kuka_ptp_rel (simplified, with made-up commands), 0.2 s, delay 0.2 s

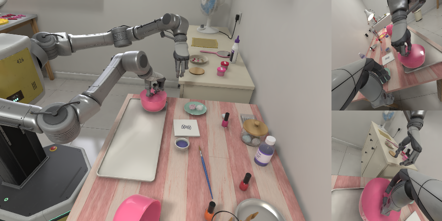R joints 81 14 -56 84 64 -71 23, 652 205 81, 0 0 -100, 51 86 0, 2, tips 18 37 121, 19 63 122, 7 48 70, -11 46 62. L joints 69 60 -36 70 103 -87 -41, 734 368 132, -1 0 -100, -41 91 0, 39, tips 14 -23 134, 26 -78 135, 7 -78 135, -11 -43 72. Torso joints 488. Base. Camera 890 -590 608, -17 78 -60, 97 24 3

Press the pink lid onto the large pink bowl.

R: PTP_REL {A1 -0.04, A2 0.04, A3 -0.02, A4 0.25, A5 -0.08, A6 -0.06, A7 0.19}
R: GRIP(3.4)
R: SET_thumb({thumb_x -0.1, thumb_y -1.2, thumb_z 0.3})
L: PTP_REL {A1 -0.03, A2 0.03, A3 0.01, A4 0.09, A5 0.00, A6 0.02, A7 0.04}
L: GRIP(39.4)
